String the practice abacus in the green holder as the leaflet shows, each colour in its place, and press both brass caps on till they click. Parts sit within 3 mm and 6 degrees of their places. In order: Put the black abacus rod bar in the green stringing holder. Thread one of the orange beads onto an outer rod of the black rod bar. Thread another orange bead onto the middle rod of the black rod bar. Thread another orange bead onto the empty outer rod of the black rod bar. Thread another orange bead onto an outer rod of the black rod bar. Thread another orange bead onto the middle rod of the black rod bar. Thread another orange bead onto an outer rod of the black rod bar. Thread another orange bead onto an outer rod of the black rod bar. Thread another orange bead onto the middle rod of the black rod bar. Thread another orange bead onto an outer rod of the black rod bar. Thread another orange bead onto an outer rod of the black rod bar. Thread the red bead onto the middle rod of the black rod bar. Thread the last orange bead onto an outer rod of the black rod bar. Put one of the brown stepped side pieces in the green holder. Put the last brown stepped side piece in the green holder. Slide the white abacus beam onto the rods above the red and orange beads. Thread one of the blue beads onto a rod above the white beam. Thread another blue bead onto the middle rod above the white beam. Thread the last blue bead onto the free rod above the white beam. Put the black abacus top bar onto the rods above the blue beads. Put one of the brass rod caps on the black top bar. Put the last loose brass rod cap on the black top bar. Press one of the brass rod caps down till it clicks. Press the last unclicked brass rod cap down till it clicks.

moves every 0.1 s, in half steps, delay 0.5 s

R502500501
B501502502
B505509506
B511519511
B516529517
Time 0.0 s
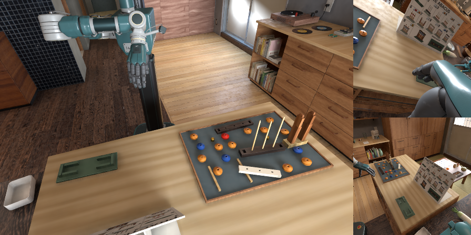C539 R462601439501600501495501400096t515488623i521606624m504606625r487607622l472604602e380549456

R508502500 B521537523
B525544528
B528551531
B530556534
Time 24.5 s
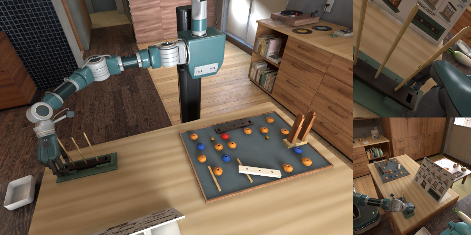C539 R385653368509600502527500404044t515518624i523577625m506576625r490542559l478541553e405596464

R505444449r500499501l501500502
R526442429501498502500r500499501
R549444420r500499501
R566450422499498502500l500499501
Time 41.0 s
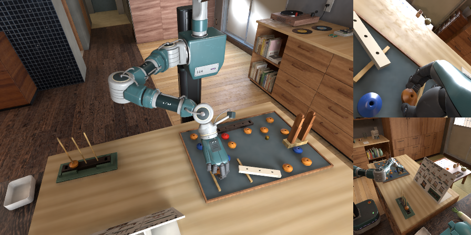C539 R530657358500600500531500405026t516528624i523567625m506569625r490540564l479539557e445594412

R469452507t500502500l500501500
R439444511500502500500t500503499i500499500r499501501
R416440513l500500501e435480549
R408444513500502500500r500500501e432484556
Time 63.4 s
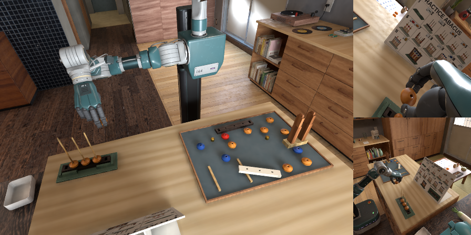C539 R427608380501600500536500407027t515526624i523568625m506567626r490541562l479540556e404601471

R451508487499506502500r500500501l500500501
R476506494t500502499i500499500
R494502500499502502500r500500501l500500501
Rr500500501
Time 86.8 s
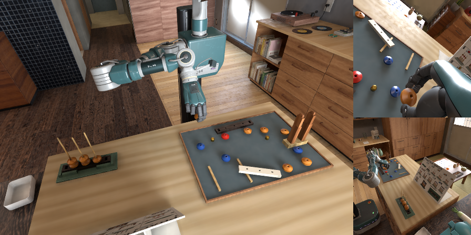C539 R513626401500600500522500402027t516525624i524567625m506567625r490542557l478542552e425589428

R396474475m500499500r500499502l501499502
R396476475498500501500e479514566
R394476475t501508499i499496500m500497500e484514554
R394476475t501509499i499495500m500497499r500501499l500501499e491512544
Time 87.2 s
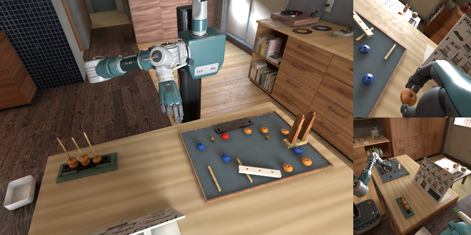C539 R491620395500600501522500402027t515525624i524567625m506567625r490542557l478542552e411592449

R395476473i499495499r500501498l500501498e494506533
R395478473499502502500t501506499e496504524
R395478473t501504499i499496499m500499499e498504515
R396478475t501503499i499497499r500499501l500499501e499504504
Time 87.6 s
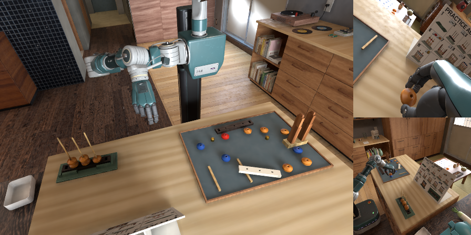C539 R469615389500600501522501403028t515525624i524567625m506568625r490542559l479541554e405595465

R396480475t500503499r500499503l500499502e499502498
R398484476t500502499i500498499m500500501l500499503e502500491
R407488478t500503500i500498500r500499503l501499503
R429496482t501506499i500497500m500499500
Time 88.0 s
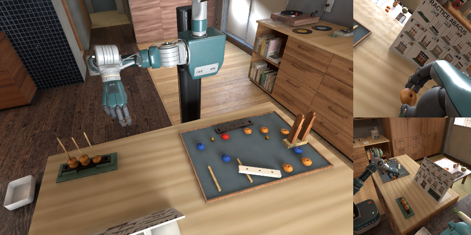C539 R447611383500600501522500402027t515526625i524567626m506567625r490542558l479541552e404596471

R453502488t501508498i499495499m500497498r499500499l500500499
R478504496t501506499i499496499m500498499
Rt500504499
Ri500497499m500499500
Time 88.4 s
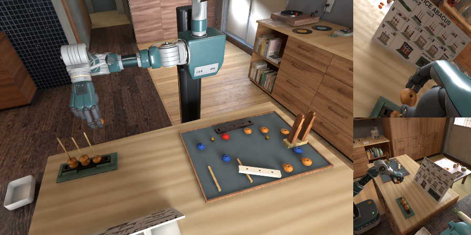C539 R425607377500600501522501402028t515524624i524567625m506568625r490541560l478540554e404597471

Rr500500501l501500501
Rt501504500
hold
hold
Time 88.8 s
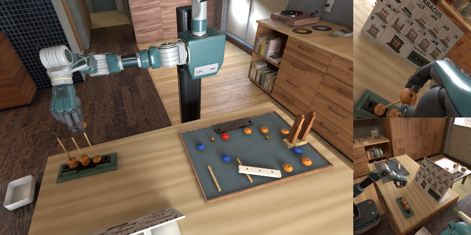C539 R413607374500600501522501402027t516525624i524567626m506567625r490541560l478540554e404596469

R505496503
hold
Rt500503499i499498500m499500500r500500501
Rl500500501
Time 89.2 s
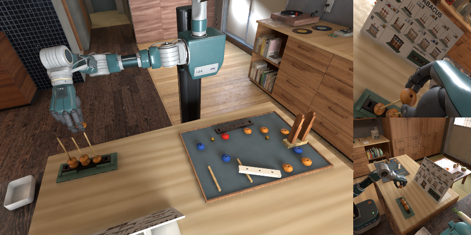C539 R413607374500600500522500402028t515525624i524567625m506568625r490541560l479540555e404596470

Rt500502499r500500502
R501504502m501500500l500499502
R498516501r500500502
R498524501t500504499m501499499r500500501
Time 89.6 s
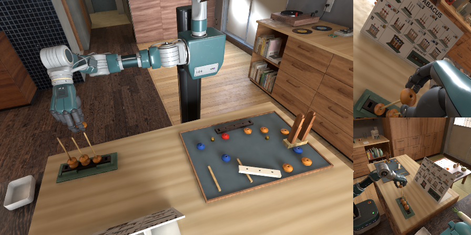C539 R414607374500600500522500402028t516525625i524567625m506567625r490541561l479540555e404596470

R499522502t500505499i500497499r500500499l501501499
R501518502r500500498
R502518501t501506499m500498500l500501498
R502522501t501507499i500496499r500501498l500500498
